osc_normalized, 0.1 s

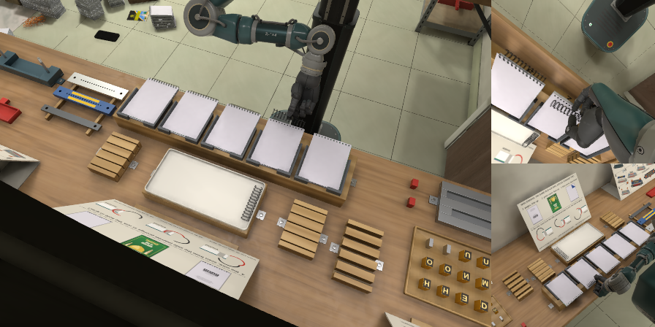R 371 -12 89, 94 0 -34, -34 -1 -94, 2, tips 17 34 106, 18 58 108, 7 43 69, -10 41 61, -21 40 55. Base. Camera 935 83 817, -46 -18 -87, -38 93 1

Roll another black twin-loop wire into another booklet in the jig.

[-0.018, 0.001, -0.020, 0.029, 0.010, 0.013, 1.00, 0.000, 0.000, 0.000, 0.000, 0.000, 0.000, 0.000, 0.000, 0.000, 0.000, 0.000, 0.000, 0.000, 0.000, 0.000, 0.000, 0.000, 0.000]
